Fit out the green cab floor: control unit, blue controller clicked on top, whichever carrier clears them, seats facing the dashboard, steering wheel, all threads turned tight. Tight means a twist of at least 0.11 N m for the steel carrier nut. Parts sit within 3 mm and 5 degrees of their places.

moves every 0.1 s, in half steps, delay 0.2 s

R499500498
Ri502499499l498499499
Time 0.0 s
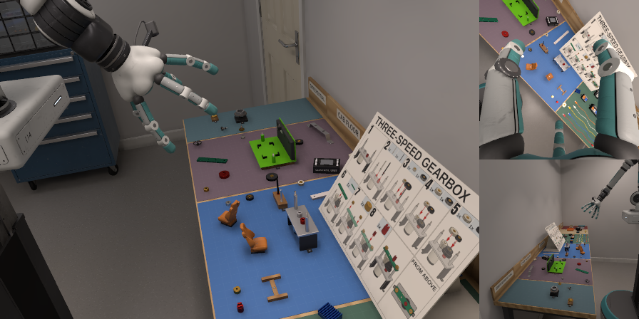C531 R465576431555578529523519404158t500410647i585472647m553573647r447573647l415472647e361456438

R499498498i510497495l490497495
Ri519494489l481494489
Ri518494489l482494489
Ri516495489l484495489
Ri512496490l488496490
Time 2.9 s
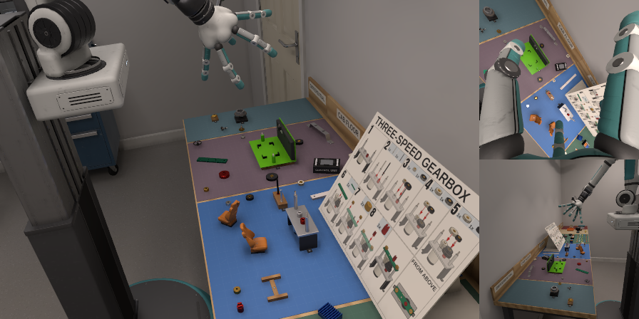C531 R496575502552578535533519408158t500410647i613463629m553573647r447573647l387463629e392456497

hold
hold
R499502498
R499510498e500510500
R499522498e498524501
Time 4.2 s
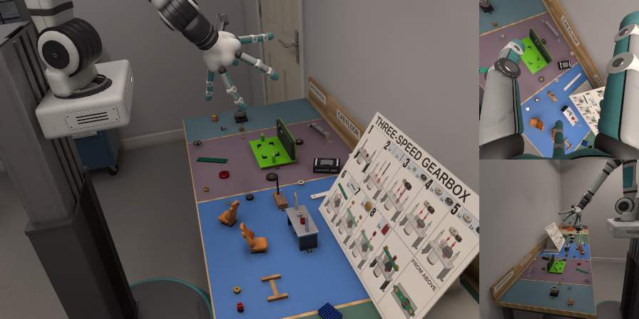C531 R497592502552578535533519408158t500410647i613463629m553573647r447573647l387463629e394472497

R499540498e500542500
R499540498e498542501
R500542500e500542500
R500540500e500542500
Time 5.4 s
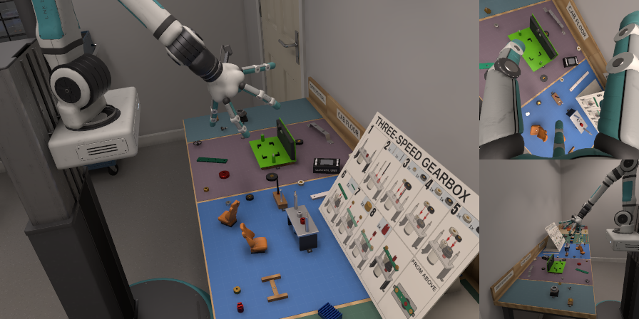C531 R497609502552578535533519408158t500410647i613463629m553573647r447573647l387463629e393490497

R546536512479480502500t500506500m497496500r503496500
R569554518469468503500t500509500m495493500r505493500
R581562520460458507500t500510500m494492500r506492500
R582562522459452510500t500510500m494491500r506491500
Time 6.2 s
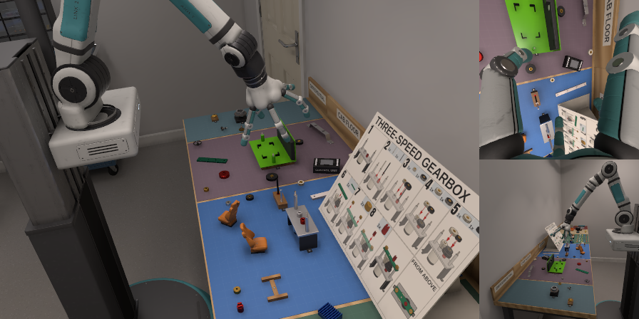C531 R522630508529594517575489435129t500427647i613463629m542558647r458558647l387463629e431499497

R583570521463434521500t500506500m494492500r506492500
R581568520468438523500t500508500m497497500r503497500
R574562518474446521500t500508500m498497500r502497500
R565556518481456518500t500505500m500500499r500500499
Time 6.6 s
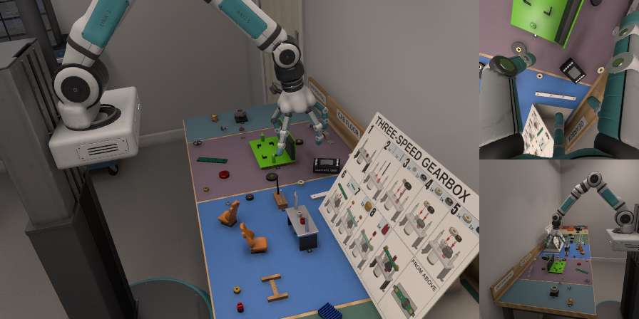C531 R539645513508600500598492480109t500434647i613463629m536549647r464549647l387463629e456518504

R550546513488468513500t500505500i499501501m494492499r506492499l501501501
R535536508493480509500t500498500i500501500m499499500r501499500l500501500
R518520502497490503500t500501499i501500499
Rt500502499i501500499m500501500r499500500l499500499
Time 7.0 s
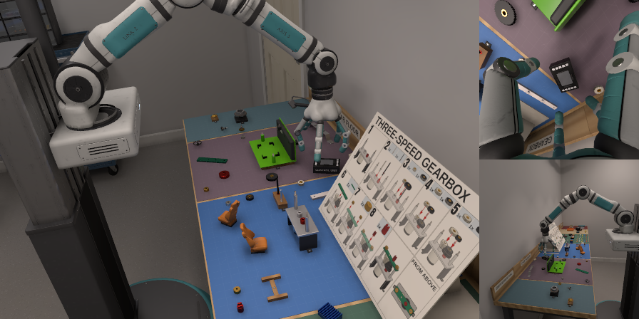C531 R550655516498600491600502505099t500440647i612463630m533546646r467546646l388463630e469536509

R499498498t500504500m501501500r499501500
hold
R499500498500500500500
hold
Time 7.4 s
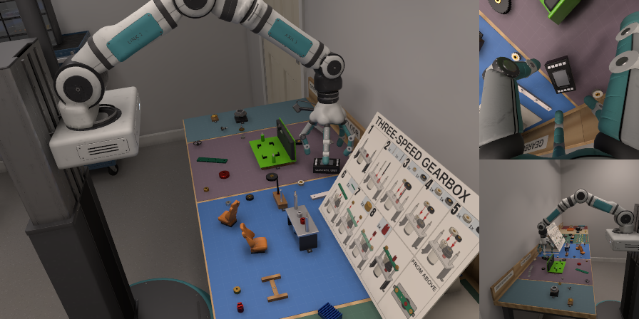C531 R551657516498599490600503507099t500442647i612464629m533546647r466546647l388464629e469537509

hold
hold
R497496499
R497494497
hold
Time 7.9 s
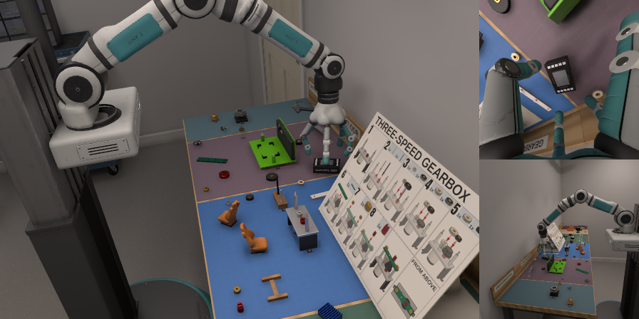C531 R551657516497599490600503508099t500442647i612464629m534546647r466546647l388464629e470537509

hold
R499502498
R498518501
R496534501
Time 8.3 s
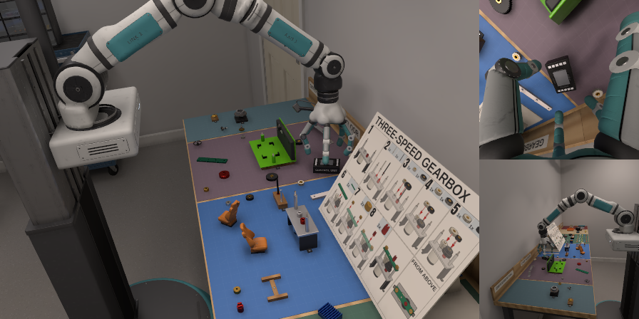C531 R551657516497599490600503508099t500442647i612464629m534546647r466546647l388464629e469537509

R496544500
R497546497
R498538494
R498528494
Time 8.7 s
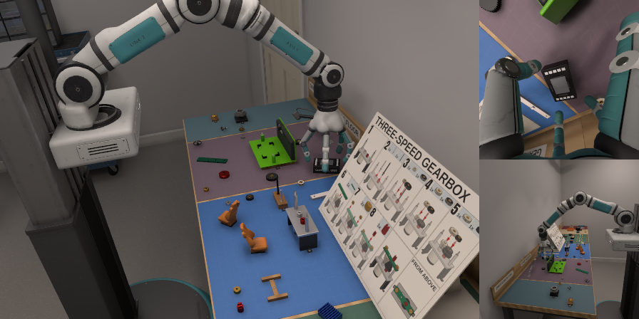C531 R551666516497599490600503507099t500442647i612464629m534546647r466546647l388464629e472542509

R499512496
hold
hold
Rt500502500m499499500r501499500
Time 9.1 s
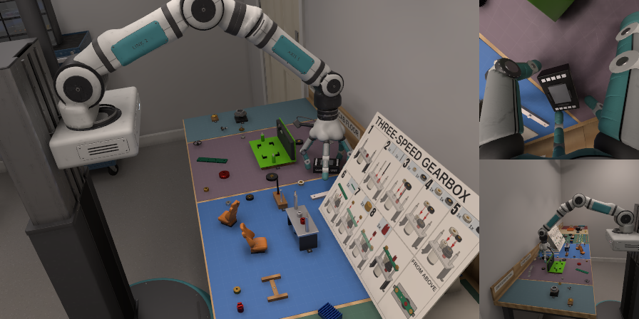C531 R551670515497599490600503507099t500442647i612464629m534546647r466546647l388464629e473544509

Rt500505500m497496500r503496500
hold
Rt500505500m497496500r503496500
Rt500505500m497496500r503496500
Rt500505500m497496500r503496500
Rt500505500m497496500r503496500
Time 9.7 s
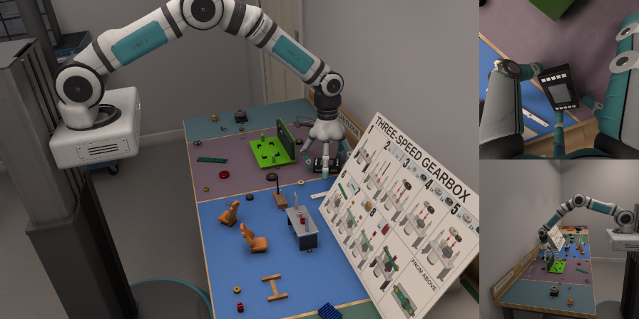C531 R551670515497599490600503507088t500449647i612464629m531542647r469542647l388464629e473544509

Rt500506500m497496500r503496500
Rt500500499m497496500r500500499
Rm497496500
Rm497496500
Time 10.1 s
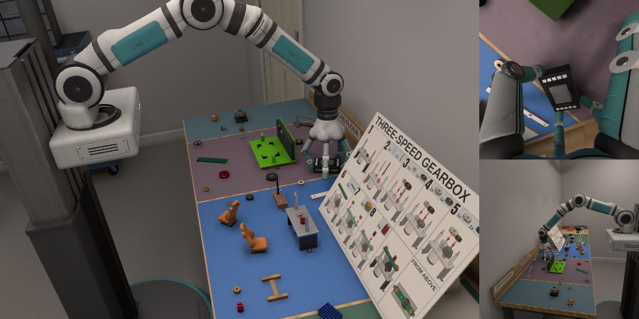C531 R551670515497599490600503507081t500452647i612464629m527538647r471541647l388464629e473544509

Rm497496500
Rm497496500r500500501
R497498499500502500500t500502500m499499499r501499500
Rt500506500i498501502m498497499r503496500l502500502
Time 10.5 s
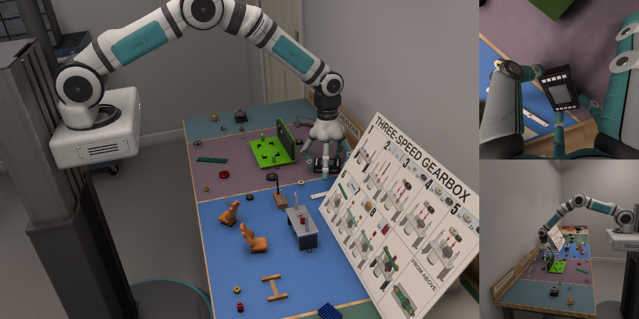C531 R551670515497599490600503508079t500450646i612464629m525534647r471541646l388464629e473544509

Rt500509499i494502505m496494498r505493499l506502505
Rt500510498m495494498r505492499
Rt500510498i494502505m494493498r506491499l506502505
Rt500510498i494502505r507490498l506502505
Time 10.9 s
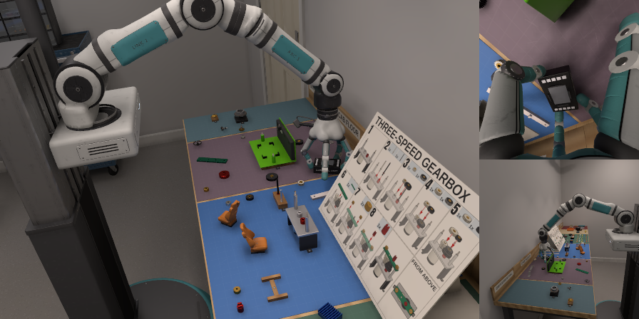C531 R551670515497599490600503507075t500453646i609465632m524532646r471540646l391465632e473544509

Ri494502505l506502505
Ri494502504l506502504
R499494496i494502504m495495498l506502504
R497472497i493502504l506502504
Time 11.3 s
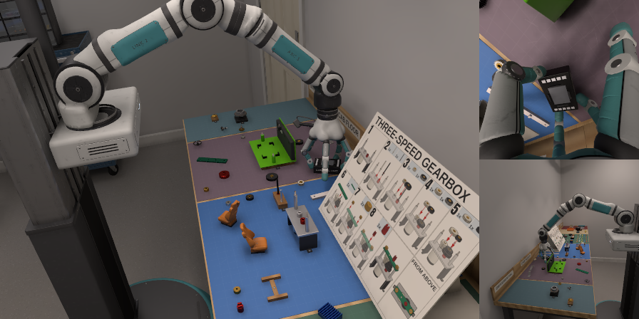C531 R551670515497599490600503507074t500453646i602467638m523531646r471540647l398467639e473544509

R493442498500498500500i493502504l507502504
R478410500502486499500i493502504
R461390500503468501500
R448392505505442502500i495501502l503501501
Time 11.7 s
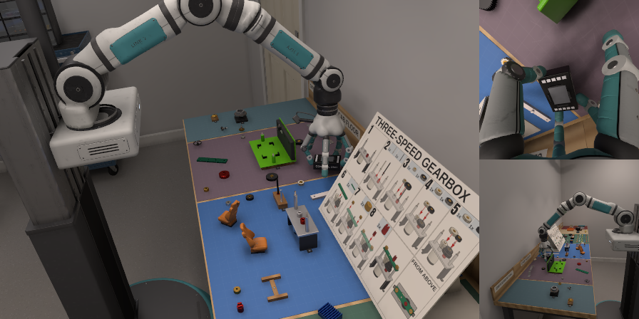C531 R550662515498599490600503508074t500453646i595469642m523531646r471540647l405469643e469536509

R442410512505420502500
R440432517505410502500l503501501
R436450523503408501500
R432470529503406501500
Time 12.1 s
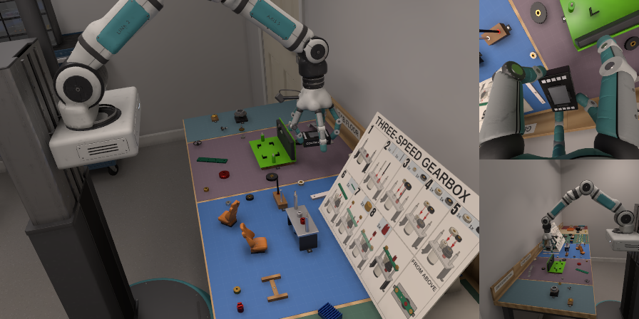C531 R539641517502600493585502553074t500453646i589471645m523531646r471540647l409470644e455517508

R431484533502406499500
R431502538501408497500
R431514542501408497500m494496498l501500501
R432530546499408496500
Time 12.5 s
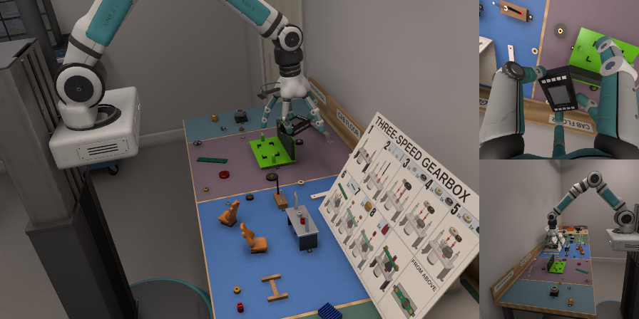C531 R523636526506600497522501597074t500453646i589471645m523531646r471540647l410471645e443508509

R433544550499412496500
R436560557499432496500
R448570559499458496500
R475568551499480498500
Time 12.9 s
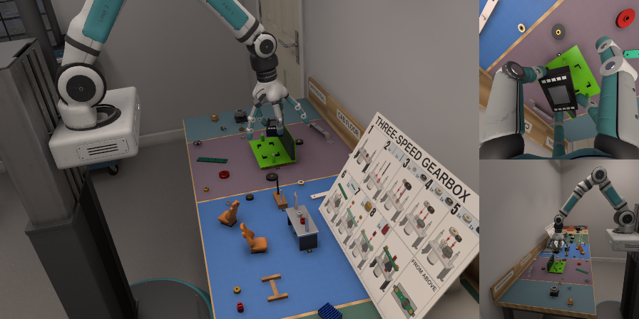C531 R511644536509600501466502594074t500453646i589471645m522532646r471540647l411471645e440507514

R503558540
R511542522
R507530506
R502514499
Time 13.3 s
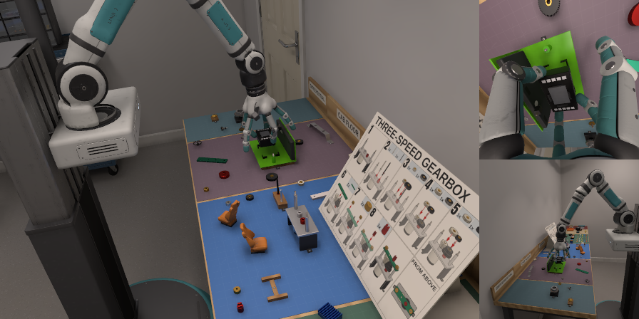C531 R507658546510599501453504588074t500453646i589471645m522532646r471540647l411471645e447514521

hold
R499496498502500499500
hold
hold
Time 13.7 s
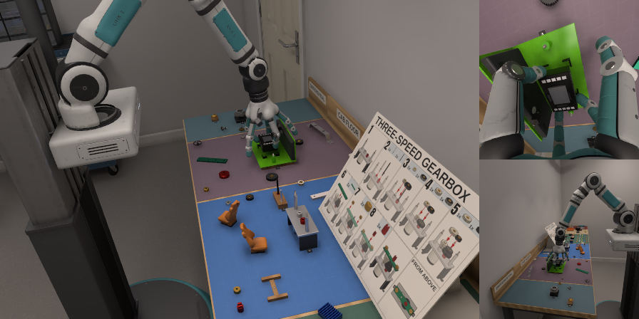C531 R508661547510599502454503589074t500453646i589471645m522532646r471540647l411471645e448515522

R498502494500494500500
R495506493500490500500
R495510493
R499510496
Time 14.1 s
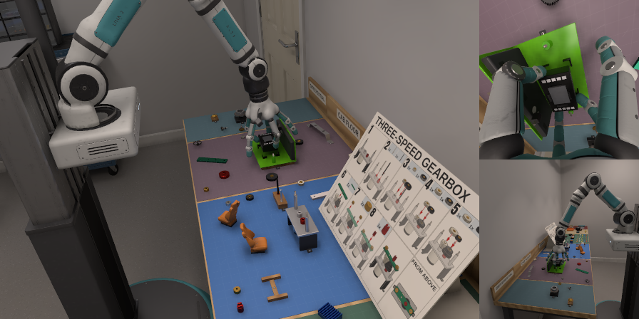C531 R508662547510599502451503587074t500453646i589471645m522532646r471540647l411471645e449515522

R499508498
R499506498
R499504496
R497504497
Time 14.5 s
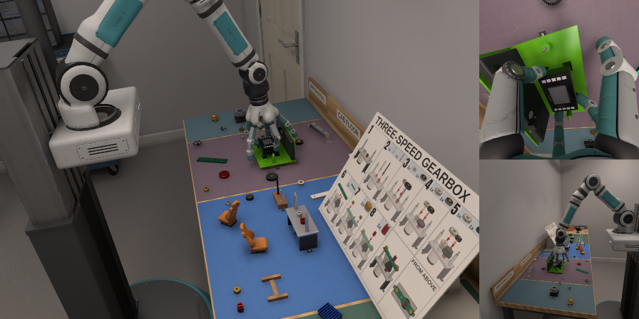C531 R508664546510599502450503586074t500453646i589471645m522532646r471540647l411471645e450517522

R497504497
R497506497
hold
hold
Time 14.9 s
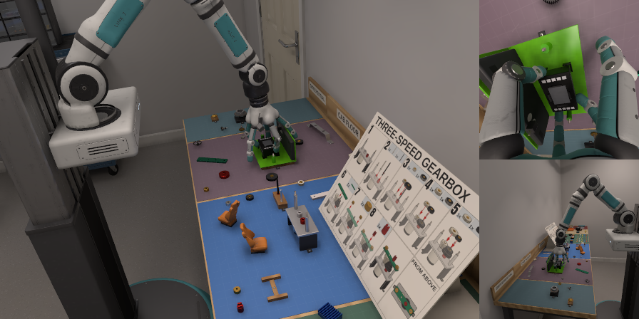C531 R508666546511599503450503586074t500454646i589471645m522532646r471540647l409470644e451517522

hold
Rt500505499m497498499r504495499l501501501
Rt500499500m500499500r500499500l501500500
Rm500501500r500501500l501500500
Rt500499500m500501500
R499500498m501501500r500501500l501500501
Rt500499500m501501500r499501500
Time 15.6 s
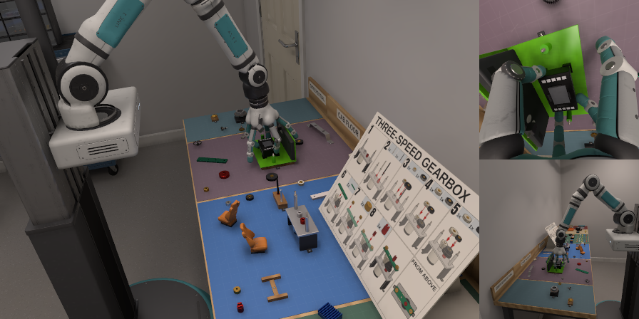C531 R508666546511599503450503586077t500452647i589471645m523532646r470541647l408470643e451518522

Rt500495500i502500499m503504500r497504500l500500501
Rt500491500i511496494m507510500r495506500l493498496
Rt500494500i516495491m508511500r496505500l490497494
Rr498502500l484495488
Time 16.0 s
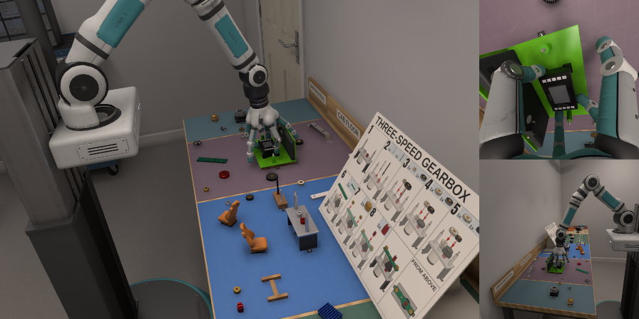C531 R508666546511599502450503586082t500449647i590471644m525535646r469543647l406469643e451518522

Ri512496491r501499500l485495488
Ri509497492l490497491
R497482497i507498494r502498500l495499496
R494458496500502500500i505499496l499500499
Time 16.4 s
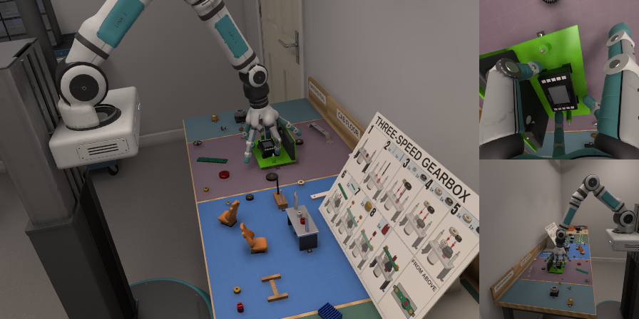C531 R508666546510599502450503586096t500445647i608465633m532544646r467546647l388464630e451518523

R497442471501512502500
R505444425503526501500
R514450387505538502500t500503500m498497500r502497500
R515456374503546503500t500507500m496494500r504494500
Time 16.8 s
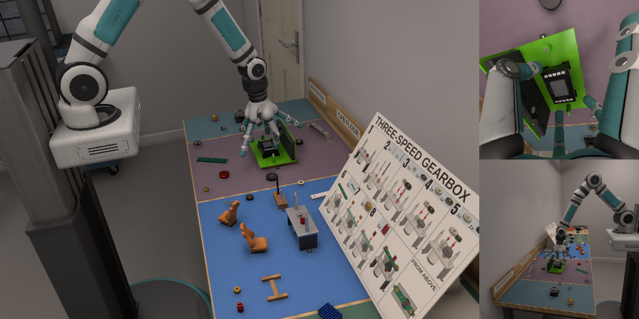C531 R508657542510599502455503589095t500445647i613464629m532544646r468545647l387464629e446511517

R514460372503550503500t500510500m494492500r506492500
R514464372503552503500t500511500m493491500r506491500
R514466370504556505500t500512500m493490500r507490500
R516468369503560503500t500512500m493490500r507490500
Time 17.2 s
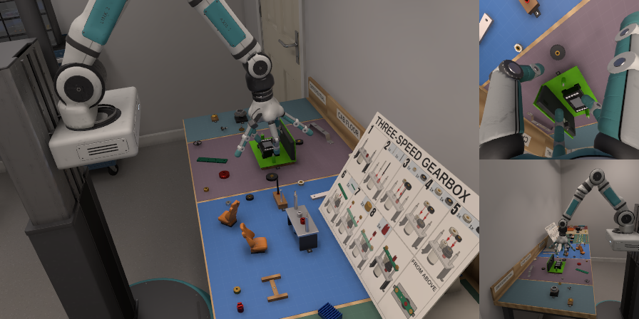C531 R511648512509600503493498600077t500454647i613464629m527538646r473538647l388464629e442506503

R516470369501562504500t500504499m498497499r503496499
R516472371501562504500t500514495i498501502m493490496r508489496l504501503
R516476371501564504500t500502500i500500499m499499500r501498500l500500499
R516478369501566504500t500503499i500499500m498497499r502497499l499500500
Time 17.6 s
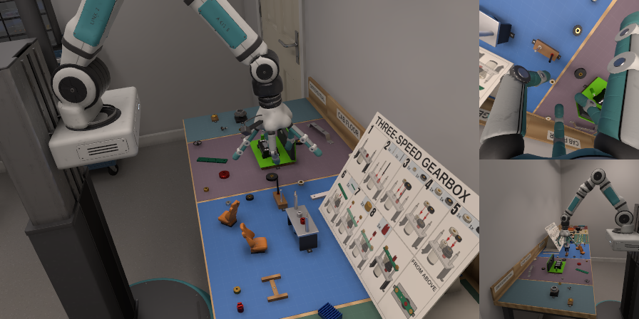C531 R514642487507600502533496594058t500463646i613464629m522530646r478530647l388464629e440505491

R515480368501566504500t500511496i497501502m493490497r507490496l502501502
R513482368501566504500t500498502i501499499m501500502r499501501l498499499
R514484370501566504500t500505499i498501501m497496499r503495499l502500502
R516488369501566504500t500491504i504499496m504506503r496506503l498499498
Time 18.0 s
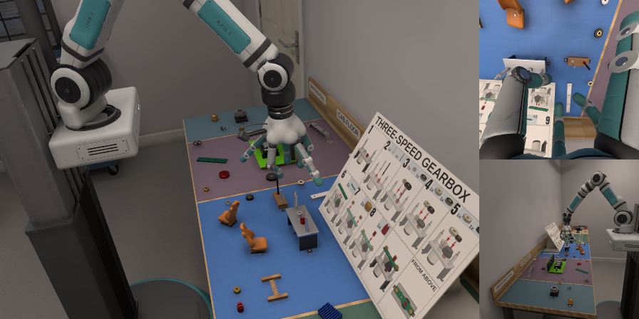C531 R517638459505600502574495567039t500473643i611464631m517523644r484523644l389464631e442508480

R516494369501566502500i504499496
R516500369501566502500i504499496l497499497
R514506370499562503500
R514514372499560503500i504499496
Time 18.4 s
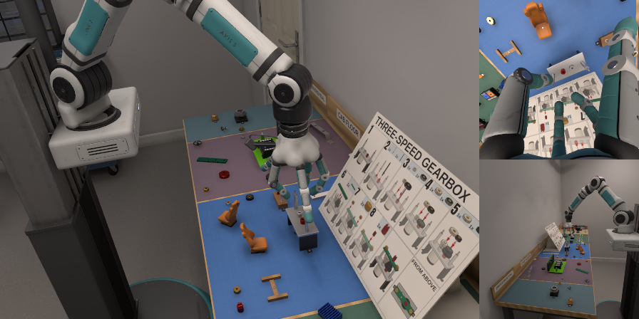C531 R521636431503600501597497523050t500467646i609465632m519526646r481526646l390464632e446515467

R515524374499558503500i504499496
R514538376499554503500
R512554388498550501500
R509570408498546501500
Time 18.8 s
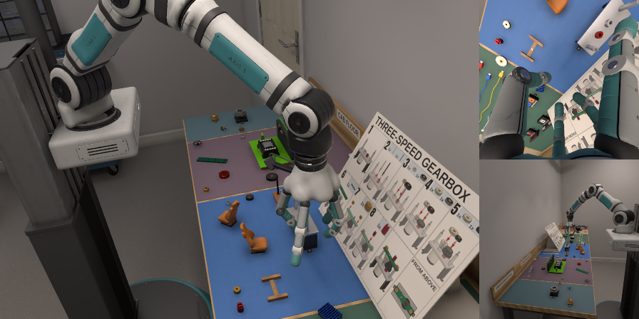C531 R524641399500600501597500474052t500466647i609465633m520527647r480527647l388463630e452531452

R507578435498538501500
R504576462497528499500
R501564480497520499500
R500546494497514499500
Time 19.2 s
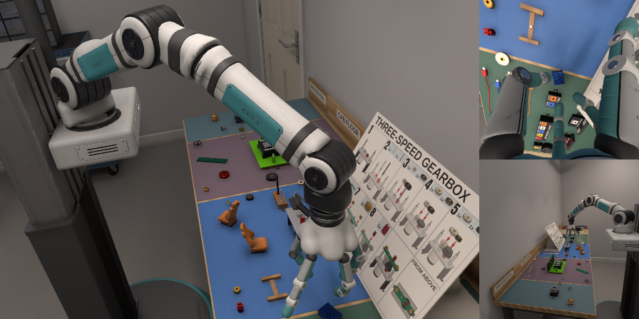C531 R526656384499600501586501449052t500466647i609465633m520528647r480527647l388463630e456550443

R500526500499508498500
R499510503
hold
hold
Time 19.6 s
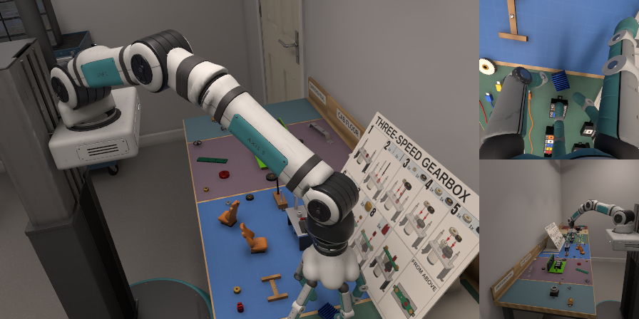C531 R526665382500600500581500441052t500466647i609465633m520528647r480527647l388463630e457556441

hold
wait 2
R498496505
hold
hold
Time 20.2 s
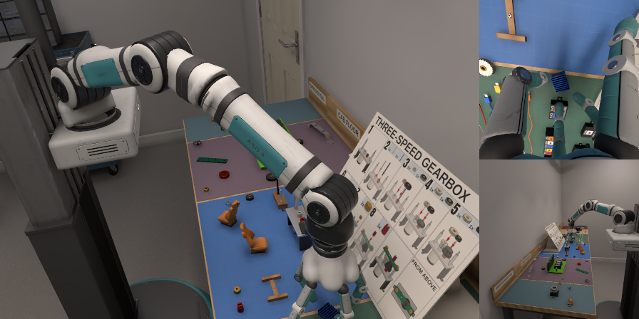C531 R526665383500600500581500441052t500466647i609465633m520528647r480527647l388463630e457555441

hold
R501514504
R502528506498500501500
R501532504
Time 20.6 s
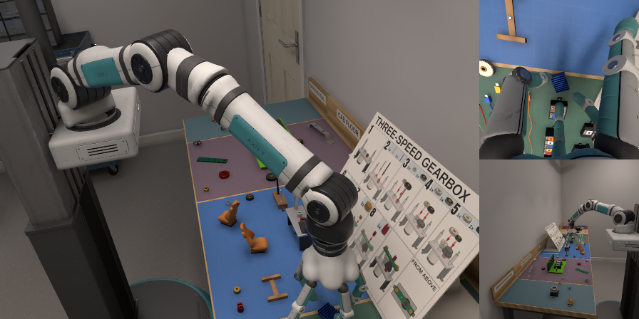C531 R527667383500600500581500441052t500466647i609465633m520528647r480527647l388463630e457556441

R499524503
R498512501
hold
hold
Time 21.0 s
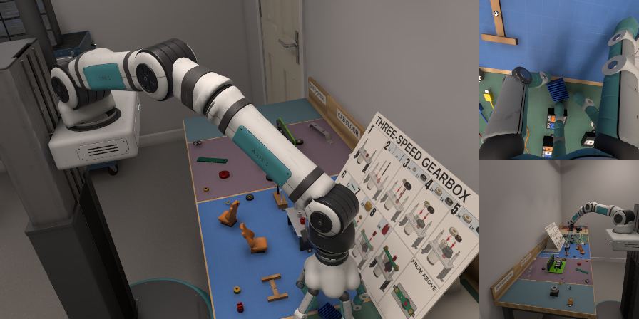C531 R527672383500600500581500441052t500466647i609465633m520528647r480527647l388463630e459560441

Rt500502500m499498500r501499500l499500499
Rt500506500m497496500r503496500
hold
Rt500506500m497496500r503496500
Rt500506500m497495500r503496500
Rt500506500m497496500r503496500
